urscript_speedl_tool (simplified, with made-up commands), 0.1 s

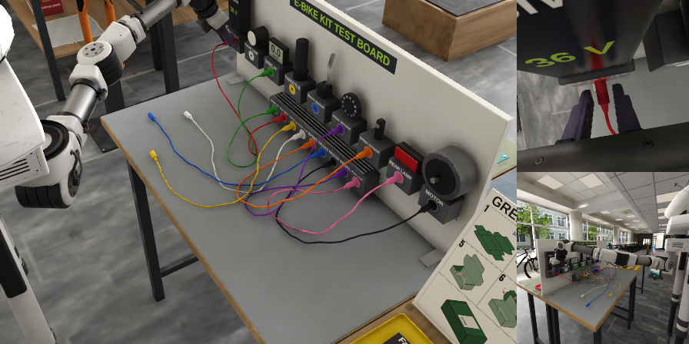R -93 860 1560, 39 89 25, 55 0 -84, 25. Base. Camera 1036, 0 67 75, 100 0 0

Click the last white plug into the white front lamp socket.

speedl(in_tool([-0.005, -0.004, -0.104, 0.26, 0.04, -0.53]), a=5)
rq_move(198)
set_base([0.000, 0.000, 0.00])
